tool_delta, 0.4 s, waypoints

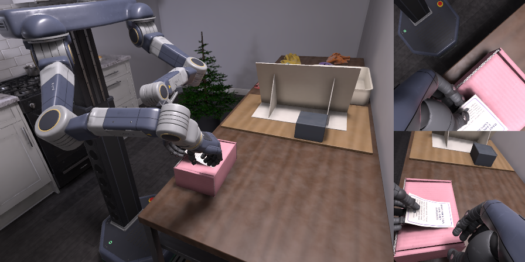R -27 436 600, -22 94 27, 84 4 55, 20, tips 15 29 124, 21 64 125, 4 64 126, -12 65 122, -28 67 109. L -53 475 722, 70 66 -26, 49 -71 -50, 0, tips 16 -39 124, 21 -52 125, 5 -48 125, -13 -47 121, -28 -64 109. Base. Camera 587, -4 49 87, 100 8 0

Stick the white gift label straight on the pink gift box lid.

R534553538508489485499t500500500i500499500m500500500r500500500l500501500 L501500500500500500500t500486495i499505498m499507497r500500500l501500500 B500500500
